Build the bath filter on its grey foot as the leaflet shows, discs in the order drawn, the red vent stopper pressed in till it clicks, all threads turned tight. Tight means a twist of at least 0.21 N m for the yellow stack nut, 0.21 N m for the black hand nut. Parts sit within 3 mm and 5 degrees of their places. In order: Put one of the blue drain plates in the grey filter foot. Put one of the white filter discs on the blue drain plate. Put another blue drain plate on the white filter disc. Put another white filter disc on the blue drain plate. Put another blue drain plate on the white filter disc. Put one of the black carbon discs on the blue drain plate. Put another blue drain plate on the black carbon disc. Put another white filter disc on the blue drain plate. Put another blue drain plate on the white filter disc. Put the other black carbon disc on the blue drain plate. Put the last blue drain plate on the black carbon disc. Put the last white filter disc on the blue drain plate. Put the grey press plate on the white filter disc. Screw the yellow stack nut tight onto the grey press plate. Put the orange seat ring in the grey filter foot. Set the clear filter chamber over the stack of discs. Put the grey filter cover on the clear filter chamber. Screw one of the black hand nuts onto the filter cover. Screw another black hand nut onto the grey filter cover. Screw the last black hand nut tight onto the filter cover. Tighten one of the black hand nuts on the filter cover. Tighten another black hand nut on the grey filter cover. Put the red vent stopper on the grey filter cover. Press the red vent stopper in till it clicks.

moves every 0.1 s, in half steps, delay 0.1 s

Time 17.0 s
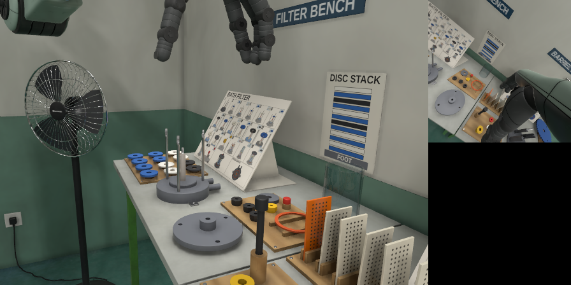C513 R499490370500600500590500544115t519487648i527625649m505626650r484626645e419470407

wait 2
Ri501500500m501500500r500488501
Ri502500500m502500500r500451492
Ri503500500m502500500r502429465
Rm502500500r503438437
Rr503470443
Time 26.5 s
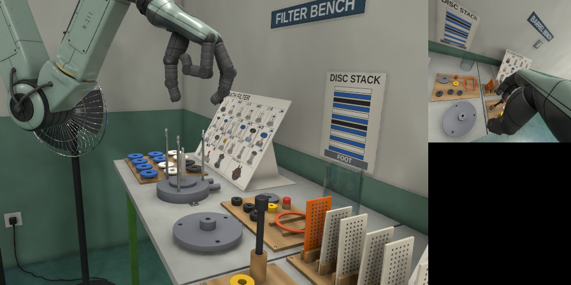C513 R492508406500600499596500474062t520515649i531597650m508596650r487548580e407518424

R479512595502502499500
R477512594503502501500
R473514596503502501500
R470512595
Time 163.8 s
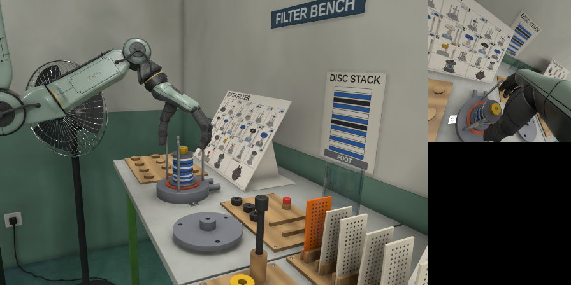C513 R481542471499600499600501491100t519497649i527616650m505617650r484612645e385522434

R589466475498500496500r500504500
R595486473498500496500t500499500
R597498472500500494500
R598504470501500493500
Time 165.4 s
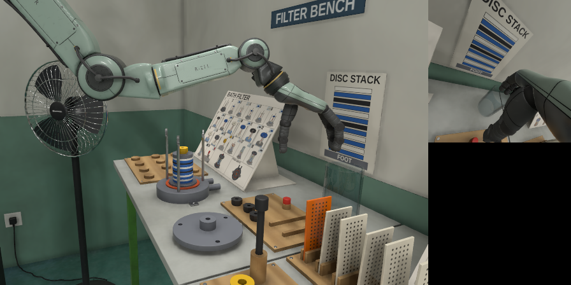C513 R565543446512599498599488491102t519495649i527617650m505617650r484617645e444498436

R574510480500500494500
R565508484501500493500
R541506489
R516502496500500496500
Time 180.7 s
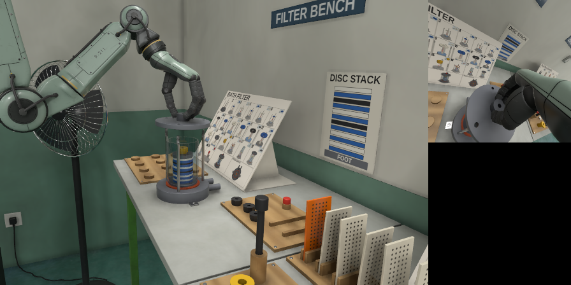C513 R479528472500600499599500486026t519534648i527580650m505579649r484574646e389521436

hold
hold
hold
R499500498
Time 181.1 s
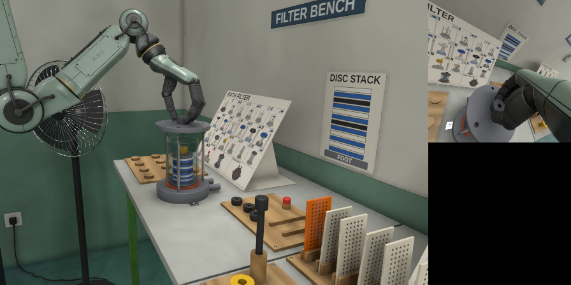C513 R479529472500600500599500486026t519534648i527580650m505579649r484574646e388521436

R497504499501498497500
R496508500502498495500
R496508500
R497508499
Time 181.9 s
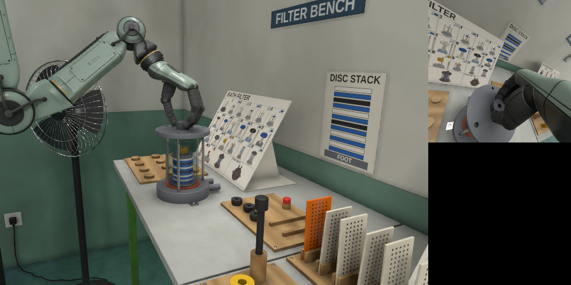C513 R479533471502600501599498487026t519534648i527580650m505579649r484574646e384522433

R500508500
R500508500
R500510500i499483495m501493498
R500510500
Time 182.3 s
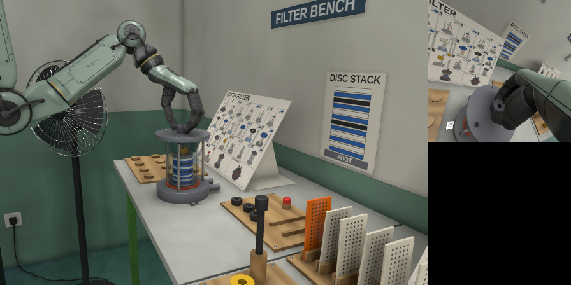C513 R479536471502600501599498487026t519534648i527580650m505579649r484574646e383522432

R500508500
R498506501
hold
hold
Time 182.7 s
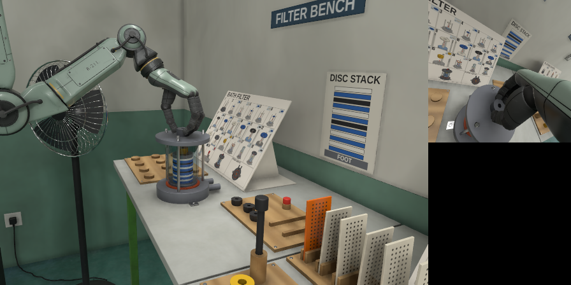C513 R479537471503600501599498487026t520534648i527580650m505579650r484574646e382522432

R499502498t502517496i500486496m500494498
R499504498t501506499i500495499m500498500
Rt500499500i500501500m500501500
R500500500r500501500
R500480500t500499500i500501500m500501500r500502500
R500462500m500501500
R500468500t500498500i500502500m500503500r500503500
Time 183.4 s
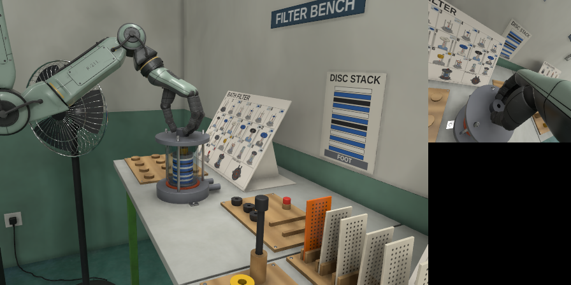C513 R479534471503600501599498487030t520532648i527582651m505580650r484575646e384522433

Rt500494500i500506500m500507500r500509500
Rt500493500i500507499m500507499r500512500
Rm500505500r500511500
hold
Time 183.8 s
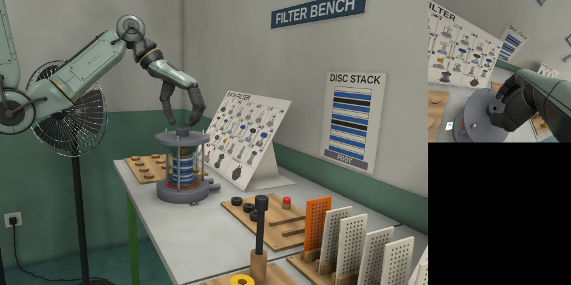C513 R479532471503600501599498487042t519526648i527587650m505587650r484585646e385522434

hold
Rt500495502i499505502m500495498r500499499
Rt500484503i497517503m501479485r500484492
Rt500475502i495524501m502467463r502465471
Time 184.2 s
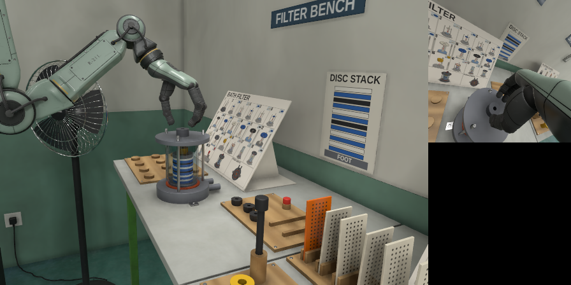C513 R479532471503600501599498487047t519522649i527592651m505585649r484588645e385522434

Rt501472499i494529497m502471452r503462448
Rt500476497i495521496m502485460r504478450
Rr502493467
Ri499503499m501498492r499501486
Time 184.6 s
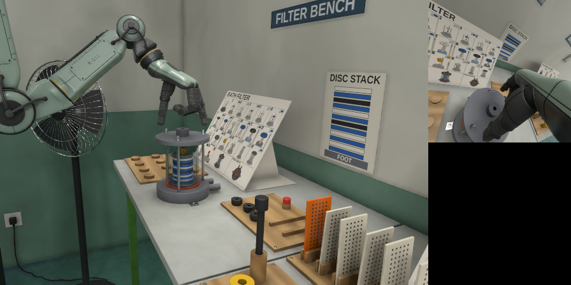C513 R479532471503600501599498487078t520491649i520624649m507552598r487548591e385522434

Rm500500494r500500493
R501500497t500501501i500498501r500500495
R514502487500498500500t500505501i500494501
R527504476500496500500t500509501i500491501m500501499r500500499
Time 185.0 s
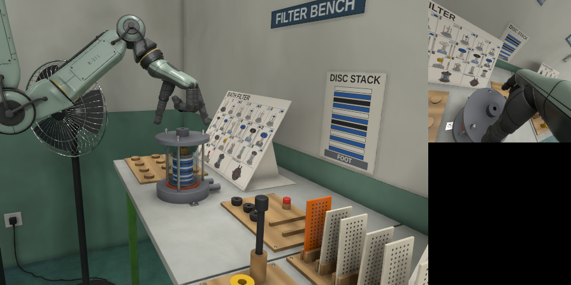C513 R479532471503600501599498487081t519487648i520623649m508552590r487548580e385522434

R534506468500496500500t500511501i500490501
R539506464500496500500t500510500i500490500
R544504460500496500500i500489500
R547506456500496500500t500504499i500489500
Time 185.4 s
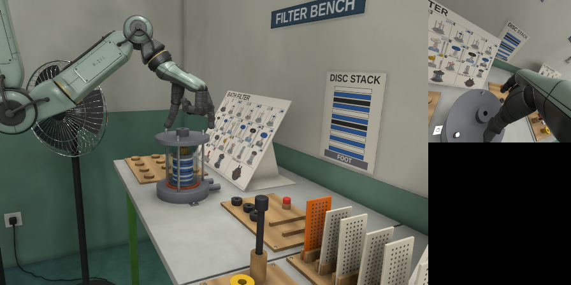C513 R487533463502600501600498491062t519500651i520610650m508553589r487548580e389521434

R547508456500494500500t500503498i500489500
R549506456500494500500t500506500i500489500
R546506455497496499500t500509500i500489500
R547508456497496499500t500510500i500489500
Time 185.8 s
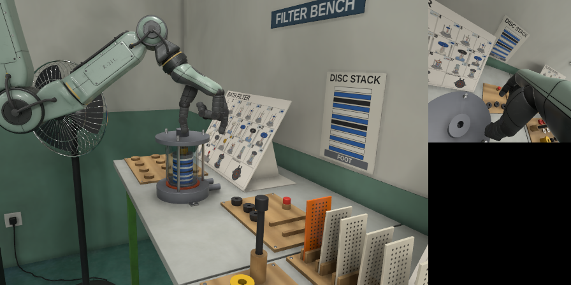C513 R498534453501600501600499495050t520506649i520596650m508553589r487548580e395521433

R547510456500494500500t500511500i500495500
R547512456500494500500t500511500i500495500
R545516457499496498500t500511500i500496500
R545520457499496498500t500511500
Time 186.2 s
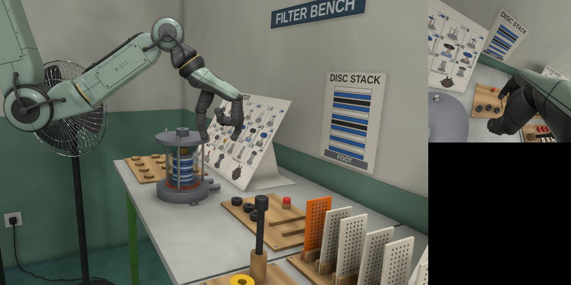C513 R508537443500600501600500500033t520518649i520588650m508553589r487548580e402519432

R544524460500496500500t500502499i500495499r500500499
R542528461500496500500t500499500i499499500r499500500
R537536465500496500500t500501500r499500500
R533544469499496498500t500501500i500499500r500500501
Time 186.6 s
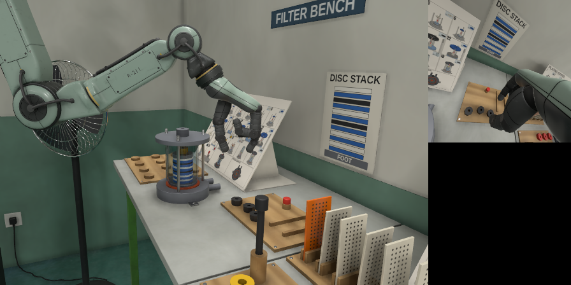C513 R518543434500600501600500503026t519523648i520584650m508553589r486548579e409518429

R528550473t501508499i501492499m500500498r501500498
R525552477499498498500t500502500i500499500m500500501r501500500
R520556481t500504500i500497500m500499500
R514558487500498500500t499499500i499504500m500500501
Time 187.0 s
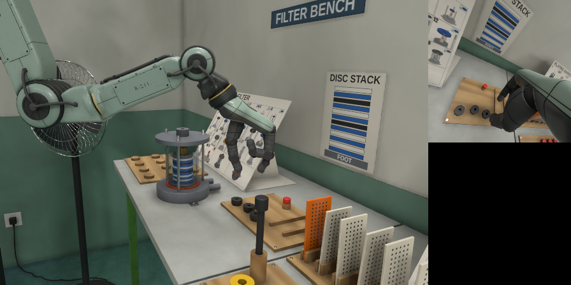C513 R524554428500600501600500505020t520528648i520581650m508552589r487548579e411517428

R510556492
R506550493t500499500
R503544497
R501536497499500498500
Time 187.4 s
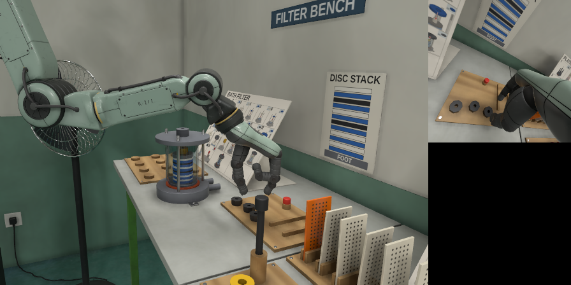C513 R526566426499600501600501506021t519528648i520584650m508552589r487548580e411517427

R502522499
hold
hold
hold
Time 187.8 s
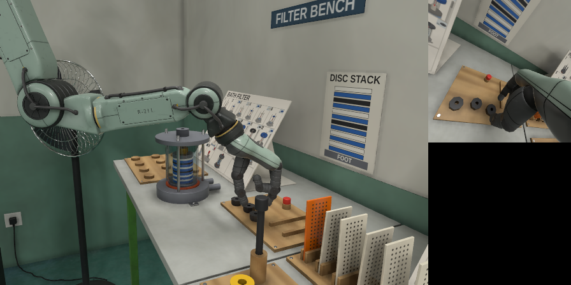C513 R526570426500600501600500506021t519528648i520584650m508552589r487548580e411517427

R498518501
R498534501497502499500
R498538501
R498532501t500501500
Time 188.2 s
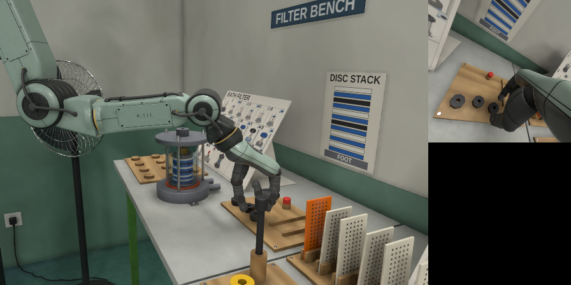C513 R526576426500600499600500505021t519528648i520584650m508552589r487548580e411517427

R500520500t500505500i500496500
R500508500t500508500i501493500
Rt500510500i501490500
R498502501t500502500i500497500
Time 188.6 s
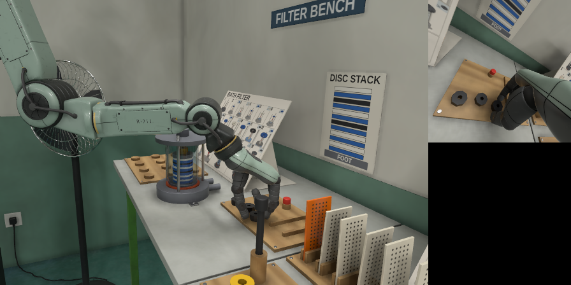C513 R526579426500600499600500505013t520534649i520579650m508552589r487548580e411517427

R500500500t501506498i501493498m500500497r500500497
R500494500t501512496i502488496m500500496r500500496
R500468500t501514496i502488496
R496440502500498500500t501514497i502487497m500500496r500500496
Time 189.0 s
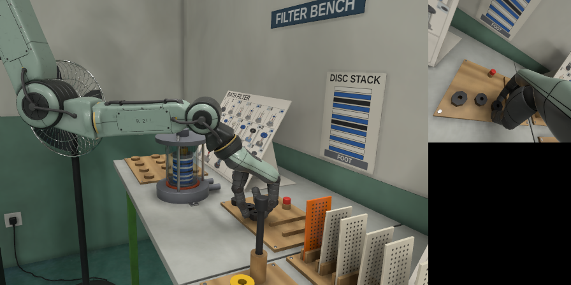C513 R526576426500600499600500505011t520535648i521577649m508553586r487548576e410517427

R487418510500496500500m500500496
R476408521501492502500m500500496r500500497
R464410533501486502500i502487496m500500496r500500497
R453418544501482502500
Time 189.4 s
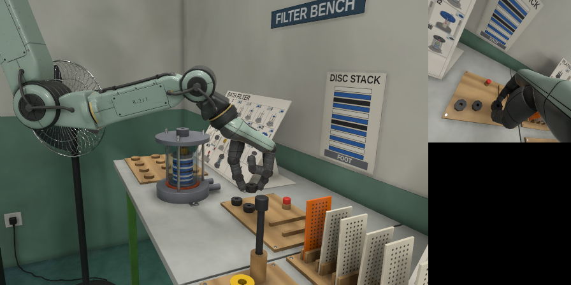C513 R521557431501600500599499512011t519535648i521578650m508553581r487548572e407518428

R443430550501480502500m500500496r500501497
R436438555501478502500
R432446559501476502500
R431452562501474502500t502514496m500501498r499501498
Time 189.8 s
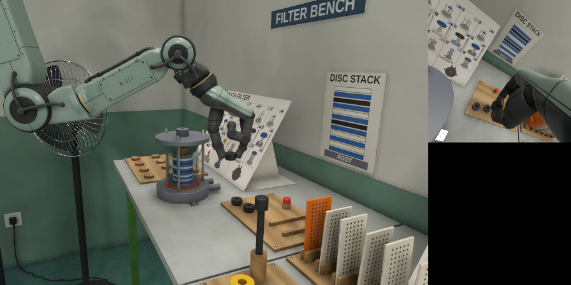C513 R507543442501600499596499527011t519535648i521577650m508553577r487549570e400520430

R428458565501474502500
R428460565501474502500
R426462566502474504500r500502499
R426464566502474504500
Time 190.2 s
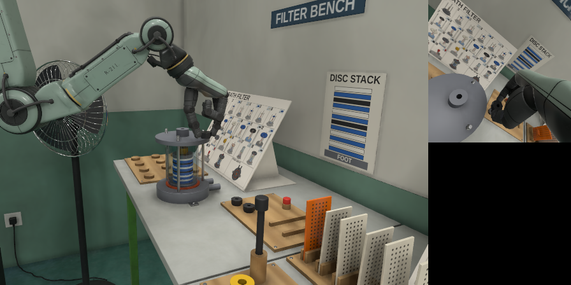C513 R491534457501600499589499545011t520535648i521578650m508554576r486551568e393521432

R426466566501472502500
R424472567501472502500
R422482568501472502500
R425496564501474502500
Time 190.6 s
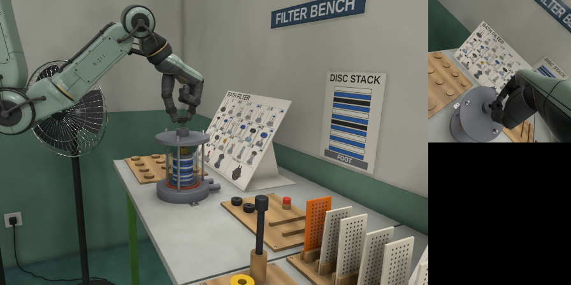C513 R475528472501600499578499563011t520535648i521578650m508554576r486552567e387522432

R443520550501480502500
R465536530502488504500
R486526513502494504500
R497510503
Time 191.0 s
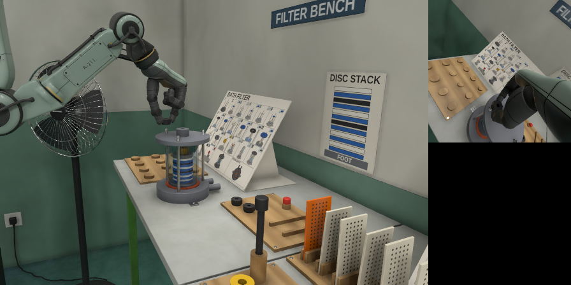C513 R466533479500600499571501570011t520535648i521578650m508554576r486552567e380522431

hold
hold
hold
R501504502
R503508501
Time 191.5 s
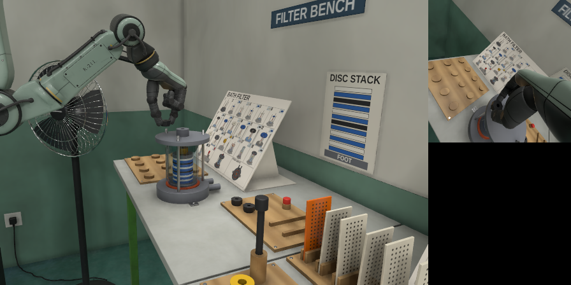C513 R466533479500600500571500570011t520535648i521578650m508554576r486552567e380522431

R503510501
R502510499
R500512500
R500512500
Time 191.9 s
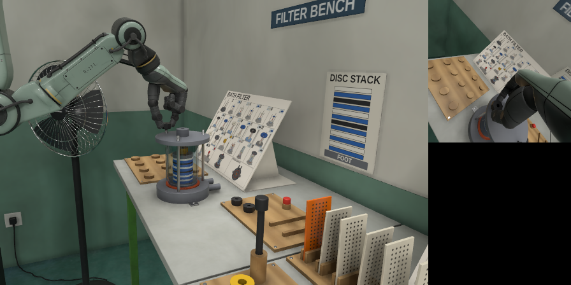C513 R467536479500600500571500570011t520535648i521578650m508554576r486552567e379522430

R500510500
R500506500
hold
hold
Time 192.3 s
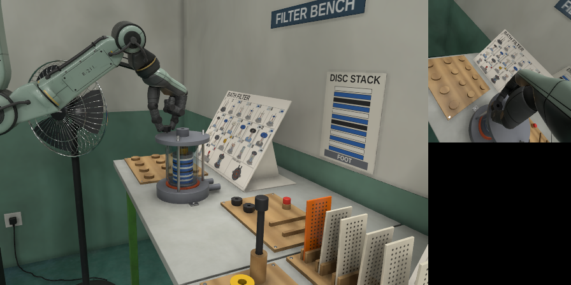C513 R467537479500600500571500570011t520535648i521577649m508554576r486552567e379522430

R501502502502500499500t502508498i501493498
R504502505t500501500i500499500
R505502507t500499500i500501500
R505502507
R506504508i500502500
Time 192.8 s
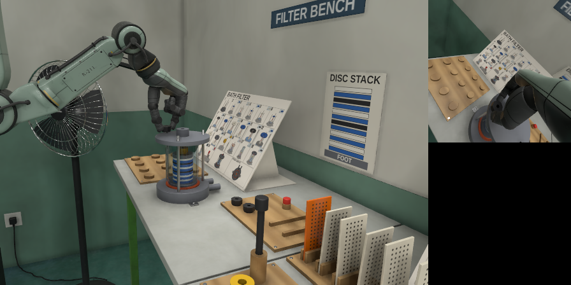C513 R467537480500600500571500570015t519531649i521577649m508554576r486552567e379522430

R508504510t501502499i500502500
R515502515t501500499i499505500
R519504525t501497499i499509500m500499506r500498505
R510504535t501496499i499512500m500498509r500497508
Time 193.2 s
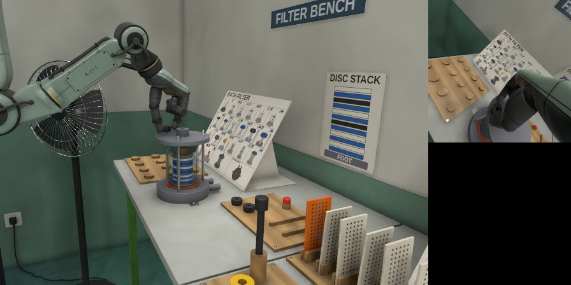C513 R469537482500600500571500570027t519521649i521581649m508554576r486552567e382522431

R500504541t502497499i499513500m500499510r500497509
R508504544m500500507r500499506
R523500540t503506500m500501505r500499505
R541498520t500508500r500500503
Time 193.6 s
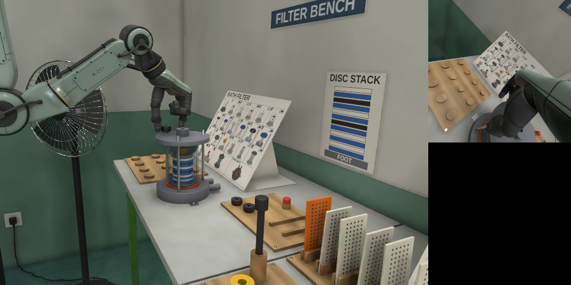C513 R470538490500600500571500570044t522510648i519595649m508552587r486549577e386522433

R550500496t498508500
R540500470t495506500
R519500453
R489502453t494497501
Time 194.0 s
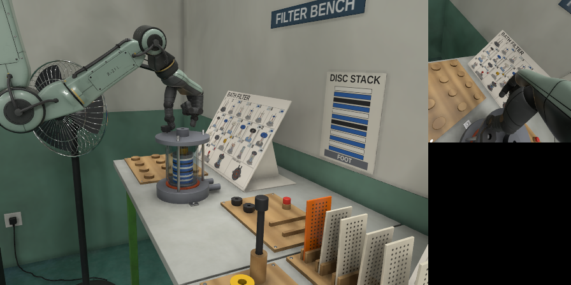C513 R479537489500600500571500570031t523524648i519596649m508553589r486549580e390521435

R466502465t495493501
R458502487t498490501
R460502508t502489501
R467502525t507492501
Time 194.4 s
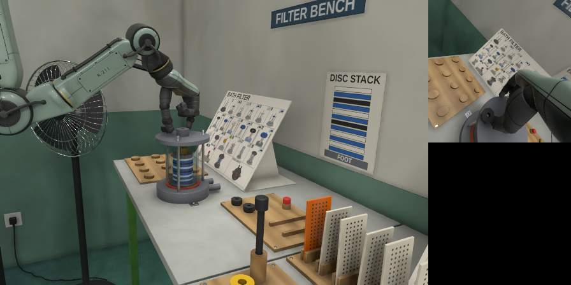C513 R473538483500600501571499570037t510518648i519596649m508553589r486549580e383522432

R479500537500500500500t511497501
R501500543t511503501
R522500541t509508500
R542500522t504510500
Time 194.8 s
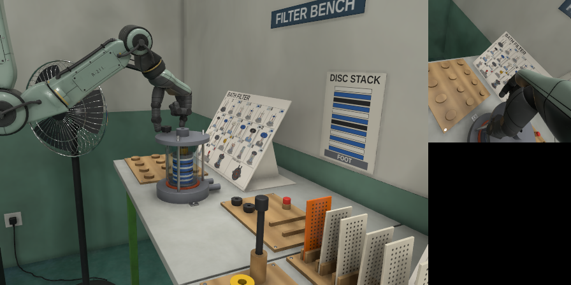C513 R470538490500600500571500571048t522507649i519596649m508553589r486549580e385522433

R549500497t501510500
R537500469t498506500
R517500452t495502500
R491500452t494497500
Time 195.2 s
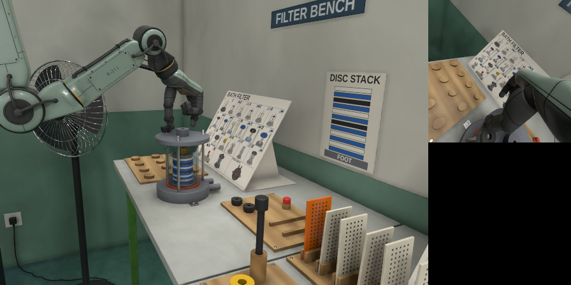C513 R479538489500600501571500570031t528524648i519596649m508553589r486549580e390521434

R467502464t493491500
R457504486t496486501
R455504506t500484501
R463504524t506486501
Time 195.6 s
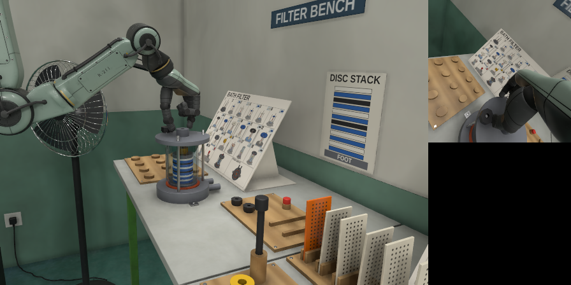C513 R474537483501600500571499571034t511521647i519596649m508553589r486549580e383522432

R477500538t510494501
R501500543t510500501
R523500540t508505501
R541500520t504509500
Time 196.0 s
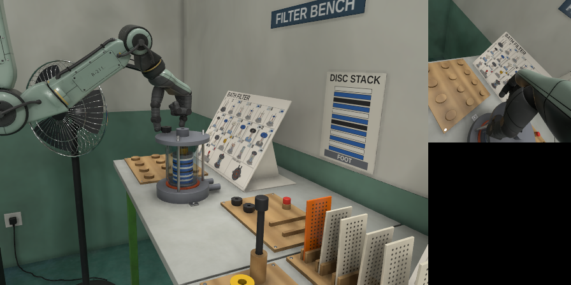C513 R470538490500600500571500571048t521507649i519596649m508553589r486549580e386522433

R548500495t500509500
R537500469t497509500
R517500454t493504500
R491502452t491498500
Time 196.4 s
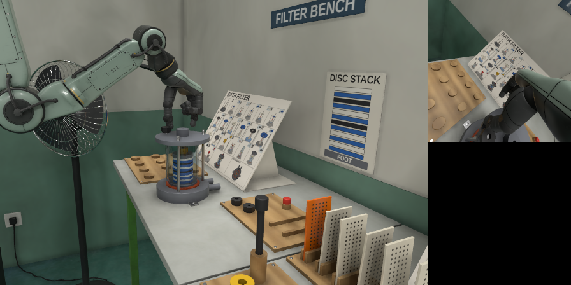C513 R479537489500600501571499570032t528523648i519596649m508553589r486549580e390521435

R467504462t492492500
R456504484t494487501
R455504506t499485501
R463502526t505488501
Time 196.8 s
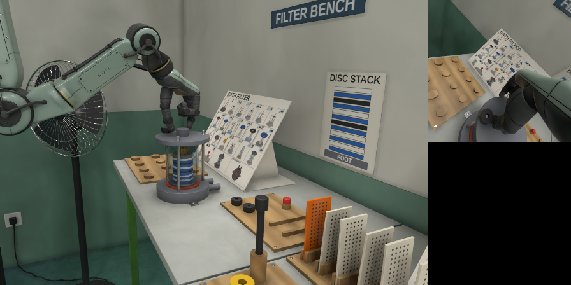C513 R473537483501600501571499571035t511520647i519596649m508553589r486549580e383522432

R479500537t509495501
R500502541t510501501
R521502539t508507501
R539500520t505510501
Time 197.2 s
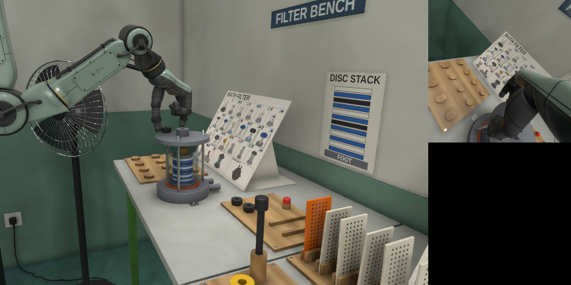C513 R470538490500600500571500571050t520505648i519596649m508553589r486549580e385522433

R549500497t501512501
R540500470t497511500
R519500453t491506499
R491500452t492499500
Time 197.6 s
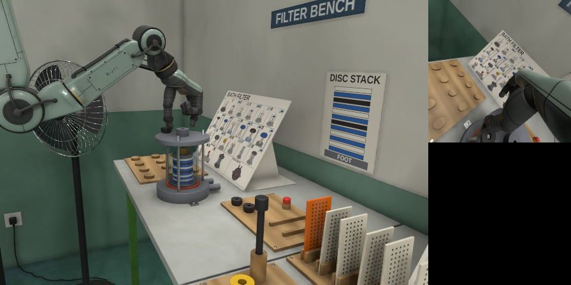C513 R479538489500600500571500570032t527523649i519596649m508553589r486549580e390521434

R467502464t493494500
R457502486t496489501
R457504507t500487501
R465504526t506487501
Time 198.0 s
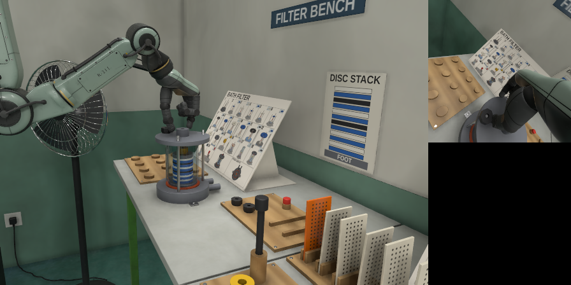C513 R474537483501600500571499571033t510522647i519596649m508553589r486549580e383522432

R476502536t511493501
R498500542t514501501
R520500542t511507501
R540500522t506510500
